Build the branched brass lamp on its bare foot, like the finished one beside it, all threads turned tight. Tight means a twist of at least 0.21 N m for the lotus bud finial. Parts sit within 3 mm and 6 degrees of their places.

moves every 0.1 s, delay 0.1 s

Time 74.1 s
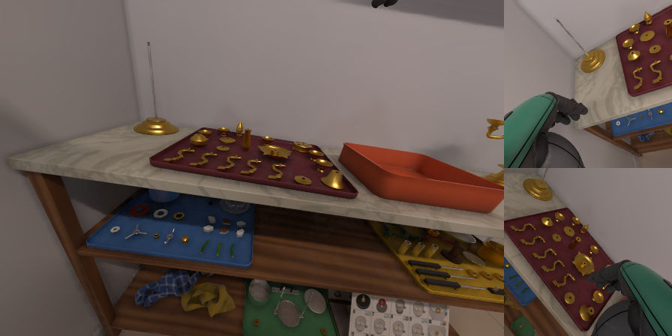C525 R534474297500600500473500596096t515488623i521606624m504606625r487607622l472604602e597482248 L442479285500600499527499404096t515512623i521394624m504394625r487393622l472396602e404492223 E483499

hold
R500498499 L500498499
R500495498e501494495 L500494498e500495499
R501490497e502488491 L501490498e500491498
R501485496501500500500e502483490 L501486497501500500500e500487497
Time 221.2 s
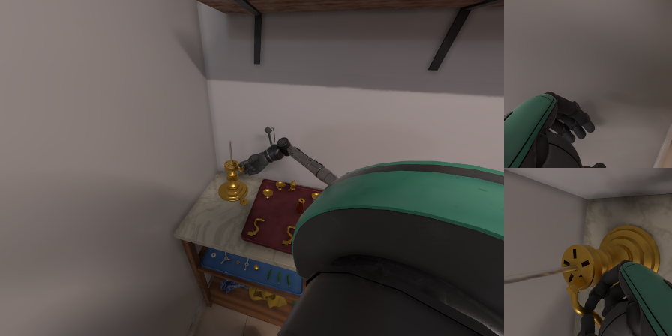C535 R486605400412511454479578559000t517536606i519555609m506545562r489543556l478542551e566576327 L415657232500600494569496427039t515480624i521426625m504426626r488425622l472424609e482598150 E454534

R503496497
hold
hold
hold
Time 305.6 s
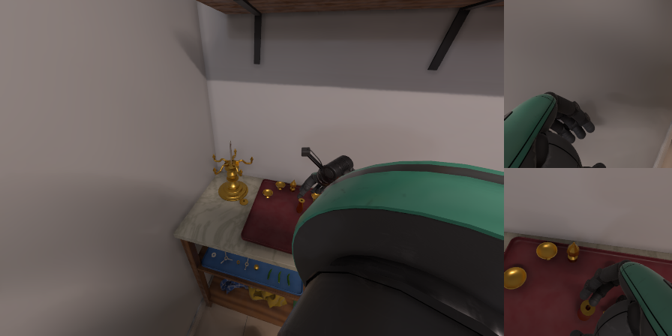C535 R553620375459591504552519583039t515520624i524574625m506574625r490540566l479539559e599580277 L415657232500600494569496427039t515480624i521426625m504426626r488425622l472424609e481598150 E454534

R511514497507501487500e494510488
R508511498505502490500
R507507498503501493500
R504504499502500496500
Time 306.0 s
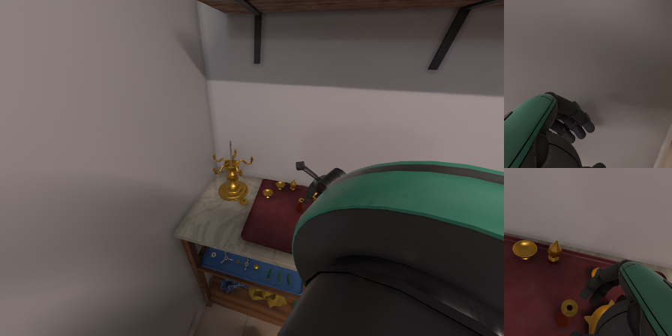C535 R559625374476596513556502583040t515520625i523575625m506574625r490540566l479539559e597583272 L415657232500600494569496427039t515480624i521426625m504426626r488425622l472424609e481598150 E454534

R501502499
hold
hold
R496508508
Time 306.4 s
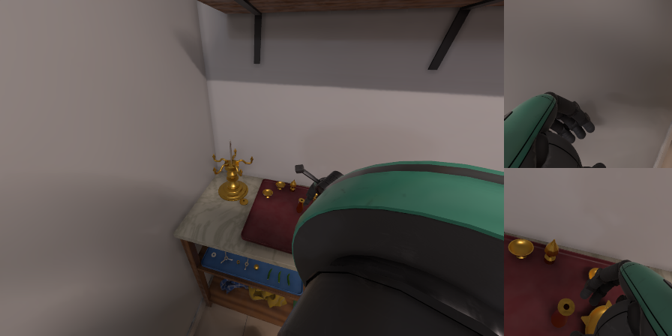C535 R559626374478597515556500583040t515520625i523575625m506574625r490540566l479539559e597583271 L415657232500600494569496427039t515480624i521426625m504426626r488425622l472424609e481598150 E454534

R492516515
R492518514
R496516509
R498514504
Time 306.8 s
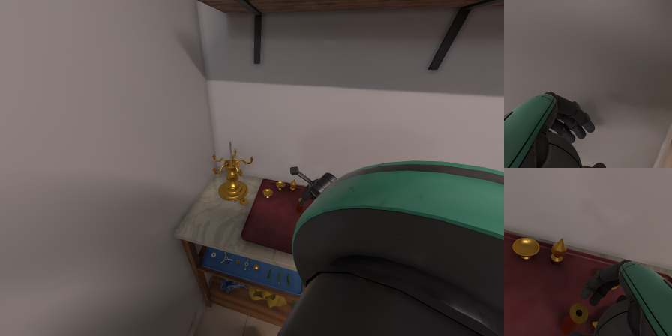C535 R557632378478597514556500583040t515520625i523575625m506574625r490540566l479539559e595585275 L415657232500600494569496427039t515480624i521426625m504426626r488425622l472424609e481598150 E454534

R499512501e499501502
hold
R500502500
R500500500
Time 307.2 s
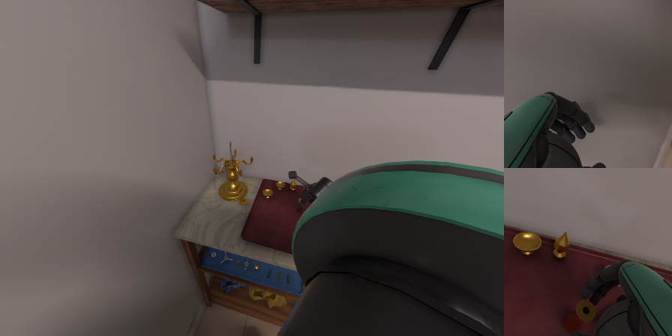C535 R556636379478597514556500583040t515520625i523575625m506574625r490540566l479539559e595586276 L415657232500600494569496427039t515480624i521426625m504426626r488425622l472424609e481598150 E454534

hold
Rt500504500i500497500m500498500
Rt500506500i500495500m500495500
Rt500506500
Rt500505500i500495500m500495500
Rt500505500i500495500m500495500
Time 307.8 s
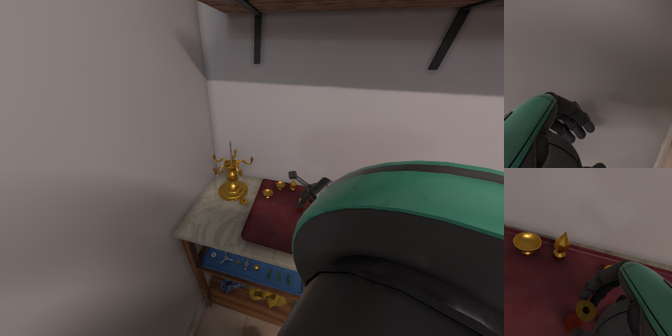C535 R556636379478597514556500583030t515525625i523570625m506570625r490540566l479539559e595586276 L415657232500600494569496427039t515480624i521426625m504426626r488425622l472424609e481598150 E454534

Rt500505500i500495500m500495500
Rt500505500i500495500m500495500
Rt500504500i500495500m500495500
Rt500505500i500495500m500495500
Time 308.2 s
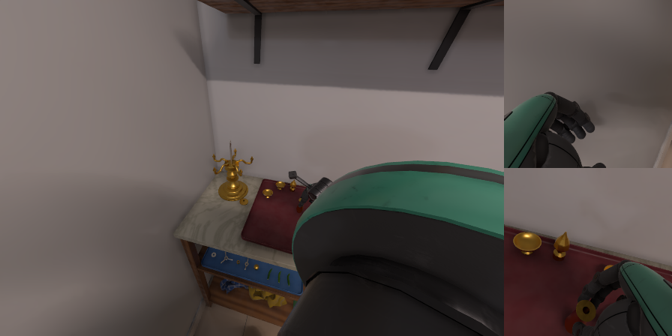C535 R556636379478597514556500583018t515531625i523564625m506564625r490540566l479539559e595586276 L415657232500600494569496427039t515480624i521426625m504426626r488425622l472424609e481598150 E454534

Rt500500499i500499500m500495500
Rt500506498i500497499m500498499
Rt501515495i499493497m500495497r500500497l500500498
Rt501518494i499492497
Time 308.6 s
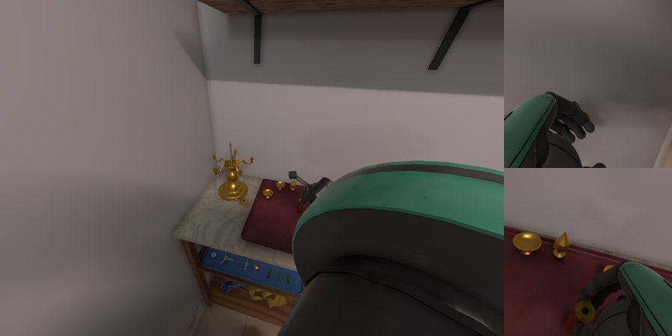C535 R556636379478597514556500583015t515531624i524562626m506560626r490540566l479539559e595586276 L415657232500600494569496427039t515480624i521426625m504426626r488425622l472424609e481598150 E454534

Rm500495498r500500497l500500497
Rt502516495m499493497r500500497
Ri498491497l500500498
Rt503516495r500500497l500501498
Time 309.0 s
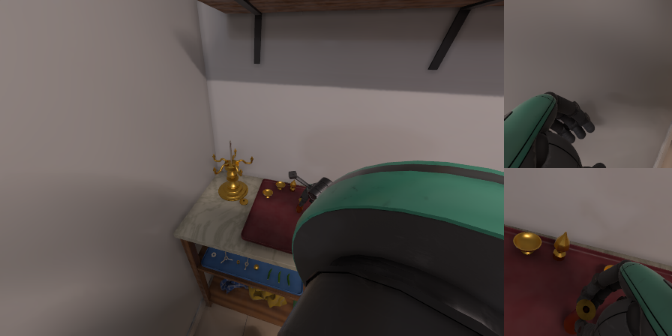C535 R556636379478597514556500583012t514534624i524562625m507561625r491540563l479540557e595586276 L415657232500600494569496427039t515480624i521426625m504426626r488425622l472424609e481598150 E454534

R500498500l501501498
R500488500t503517494i498490497m500492496r499500497l500501498
R500476500l500500498
R500464500t503519493i498488496m500491496r500501498l500500498
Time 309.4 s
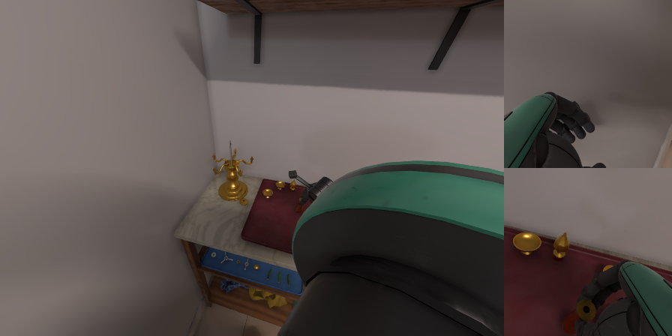C535 R557635379478597514556500583012t515534624i524562625m506560625r490540559l479541554e595586276 L415657232500600494569496427039t515480624i521426625m504426626r488425622l472424609e481598150 E454534

R499457500500502500500t503520493r500501498l500501498e505491508
R492459502501506499500e502494516
R485468504502511497500r500501499e496499525
R480482506502515496500r500502499e491502532
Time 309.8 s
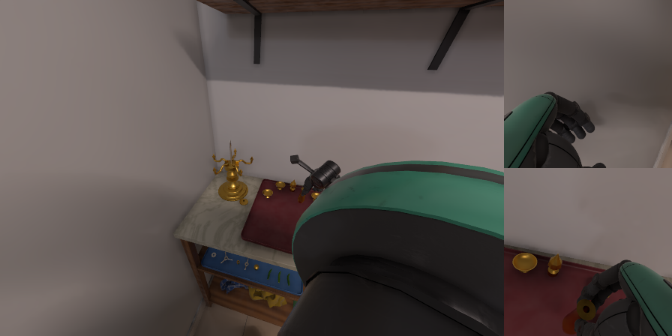C535 R555619380479597516559499581012t515535624i524562625m506560625r490541557l478542551e596583280 L415657232500600494569496427039t515480624i521426625m504426626r488425622l472424609e481598150 E454534

R475492508503517496500e488501538
R469494511503517496500e482499547
R464490515503515496500e477496552
R463480520502504498500e479490547
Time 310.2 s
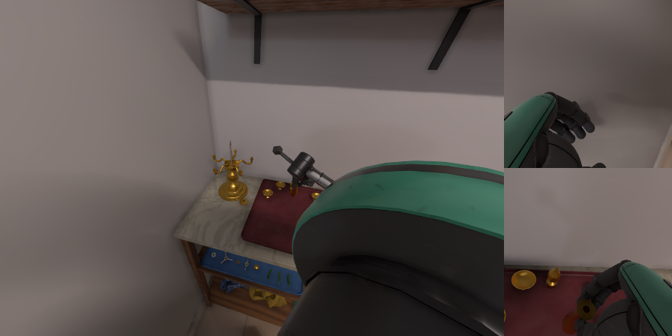C535 R545614383490597523576493565011t515535624i524562625m506560625r490543556l478542551e591584295 L415657232500600494569496427039t515480624i521426625m504426626r488425622l472424609e481598150 E454534

R464473523500492500500e485485538
R466469524499484501500e489483531
R467466524498482501500e489481528
R466466524498481501500e488479527
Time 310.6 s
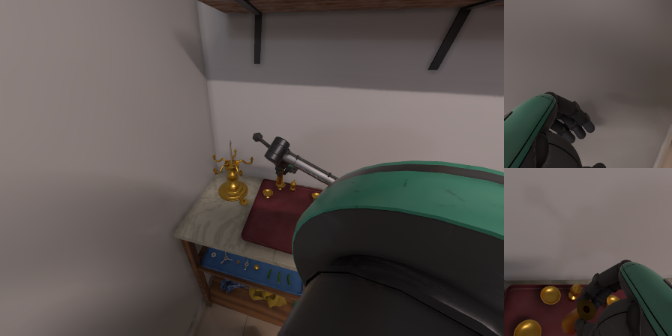C535 R530604392490597524572490569011t515535624i524562625m506560625r490543556l478542551e584578313 L415657232500600494569496427039t515480624i521426625m504426626r488425622l472424609e482598150 E454534

R465466525498481502500e487478526
R465467525498481502500
R465466526499481502500
R465466526499480502500
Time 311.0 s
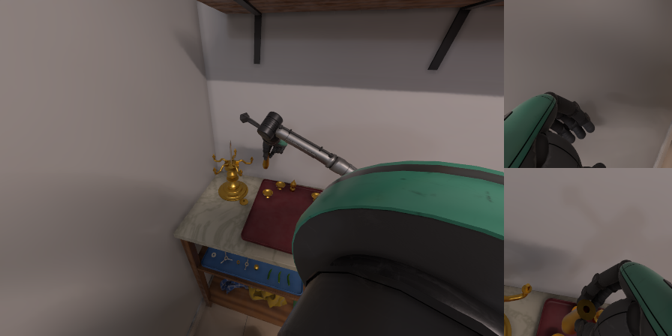C535 R515590403483597517552494585011t515535624i524562625m506560625r490543556l478542551e577569325 L415657232500600494569496427039t515480624i521426625m504426626r488425622l472424609e481598150 E454534

R465467525498480502500
R465467525498481502500
R464467526499481502500
R464467525499482502500t504520492i498487495m500490495
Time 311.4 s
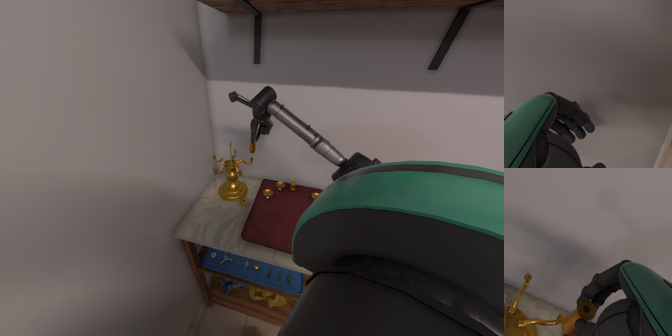C535 R501576413478597508527498596011t515535624i524562625m506560625r490543556l478542551e564565334 L415657232500600494569496427039t515480624i521426625m504426626r488425622l472424609e481598150 E454534

R466469522499483502500
R473475517500485502500
R480482513501489502500
R488490507501494501500
